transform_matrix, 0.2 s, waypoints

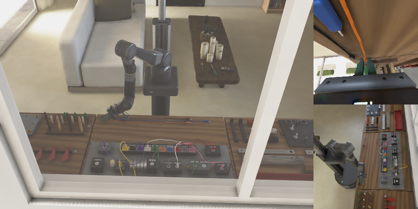R 419 -385 27, -4 -76 -65, 100 -5 0, 11. Base. Camera 1991 12 1422, -78 -2 -63, -3 100 0
matrix: 0.035 0.999 -0.038 0.419 0.652 -0.052 -0.757 -0.385 -0.758 0.002 -0.653 0.027; gripper: 0.011
base: 0.000 0.000 0.000

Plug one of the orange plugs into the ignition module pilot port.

matrix: 0.099 0.989 -0.110 0.423 0.685 -0.147 -0.713 -0.380 -0.722 -0.005 -0.692 0.062; gripper: 0.000
